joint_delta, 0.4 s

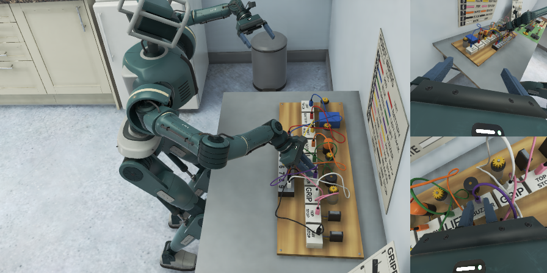R joints 98 44 -118 104 -136 62 -85, 578 -246 76, 64 -18 -75, -27 -96 0, 23. L joints -44 68 54 110 -46 63 -61, 391 377 225, 53 -76 -39, -82 -57 1, 110. Torso joints 311. Base. Camera 474 -1379 1293, -16 72 -67, 99 12 -11

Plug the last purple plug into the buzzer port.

R590534516617555597510504 L500500501500500501501500 T499 B500500500
